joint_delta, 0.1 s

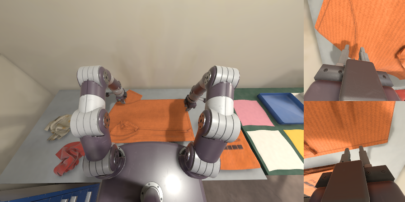R joints 15 31 27 95 1 24 -106, 448 -288 864, 5 -1 -100, 100 2 5, 30. L joints 7 36 22 90 3 21 -98, 519 237 873, 18 0 -98, -98 -2 -18, 33. Torso joints 702. Base. Head 0 54. Camera 15 0 1568, 58 0 -81, 0 -100 0

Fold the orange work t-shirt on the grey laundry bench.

R484575460404489575525500 L496571460410484583520500 B500500500
